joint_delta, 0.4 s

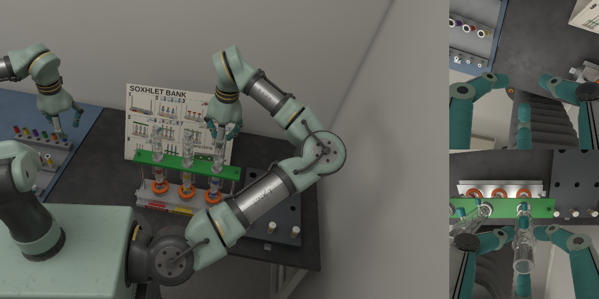R joints 130 59 -101 110 -111 132 -46, 397 -322 365, 0 0 -100, -64 -77 0, 27, tips 0 -22 146, 19 11 146, -19 10 146. L joints 112 34 -100 98 -107 109 -22, 497 158 269, 0 0 -100, 64 -77 0, 44, tips 0 30 147, 26 -15 147, -26 -15 147. Torso joints 342. Base. Camera -226 -254 1008, 67 -9 -74, -2 -99 10

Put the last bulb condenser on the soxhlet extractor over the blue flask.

R464511510525498468542485t500505498i492497496m507496497 L500500500500500500500501t500500500i500500500m500500500 B500500500
